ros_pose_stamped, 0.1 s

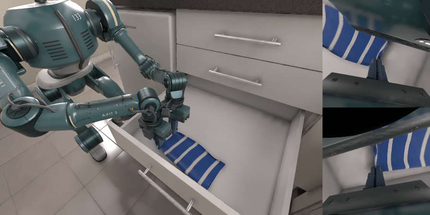R 539 -4 502, 6 2 -100, 100 3 6, 2. L 550 72 506, 8 -22 -97, -99 -8 -7, 3. Camera 776 -222 976, -51 54 -67, 77 63 -8
right_pose: {position: {x: 0.5387, y: -0.0038, z: 0.5017}, orientation: {x: 0.697, y: 0.716, z: 0.030, w: 0.013}}
right_gripper: {position: 0.0025}
left_pose: {position: {x: 0.5502, y: 0.0715, z: 0.5055}, orientation: {x: 0.726, y: -0.677, z: 0.105, w: 0.052}}
left_gripper: {position: 0.0026}

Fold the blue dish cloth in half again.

right_pose: {position: {x: 0.5324, y: -0.0053, z: 0.5062}, orientation: {x: 0.694, y: 0.719, z: 0.027, w: 0.011}}
right_gripper: {position: 0.0000}
left_pose: {position: {x: 0.5436, y: 0.0710, z: 0.5090}, orientation: {x: 0.727, y: -0.676, z: 0.108, w: 0.051}}
left_gripper: {position: 0.0042}
